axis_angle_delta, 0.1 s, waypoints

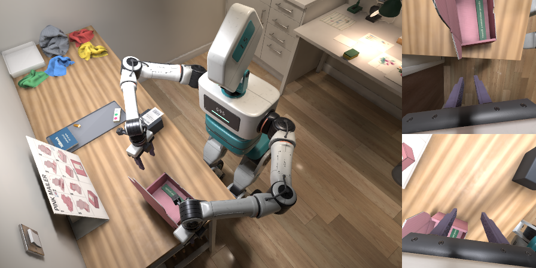R 468 -169 126, 0 -2 -100, -96 -26 1, 72. L 560 246 180, 0 0 -100, -100 -2 0, 30. Base. Camera 701 454 1157, -41 -43 -81, -70 72 -3

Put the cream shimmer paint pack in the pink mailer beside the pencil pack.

right position: -1.1 -6.5 -0.2; rotation: 0.39 0.12 0.91 3.2; gripper: 11.2
left position: 0.0 -0.1 0.0; rotation: -0.45 -0.87 0.21 0.6
base: 0.0 0.0 0.0
